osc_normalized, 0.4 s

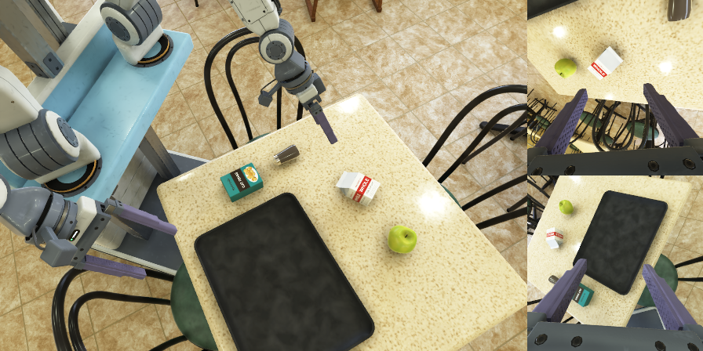R 561 -300 1058, 59 10 -80, -37 -85 -38, 80. L 773 101 931, 51 -10 -86, -50 77 -39, 80. Camera 799 -353 1569, -18 41 -89, 95 30 -6

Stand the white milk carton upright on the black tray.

[0.000, 0.000, 0.000, 0.000, 0.000, 0.000, -1.00, 0.176, -0.059, -0.206, 0.259, -0.176, -0.338, -1.00]
